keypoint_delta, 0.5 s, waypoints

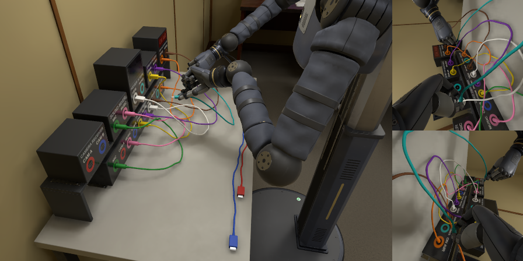R -35 557 1090, -80 57 19, -24 0 -97, 0, tips 13 35 124, 16 56 126, 7 44 65, -10 42 58, -22 41 52. L -49 483 810, -82 56 -13, 17 1 -99, 0, tips 14 -37 125, 16 -57 126, 7 -45 64, -10 -42 57, -21 -41 52. Base. Camera 673, 0 61 79, 100 0 0

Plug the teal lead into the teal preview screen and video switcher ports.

R432533477497499496497499487t502509497i501490497m500501498r500501498l501501498 L471508542493500557507501566t502483494i502516494m500500499r500499499l499499499 B500500500
